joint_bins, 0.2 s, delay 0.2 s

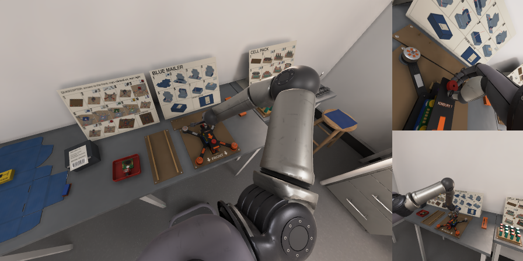R joints 124 40 17 108 45 37 -65, 519 -246 73, 0 1 -100, 94 -34 0, 17, tips 10 23 104, 20 54 106, 5 52 104, -8 36 47. Torso joints 814. Base. Head -22 55. Camera 116 -30 665, 53 -21 -82, -38 -93 0

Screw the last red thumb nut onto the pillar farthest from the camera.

111 113 144 91 184 167 161 7 128 128 128 128 128 128 128 128 128 128 128 128 128 128 128 128 128 128
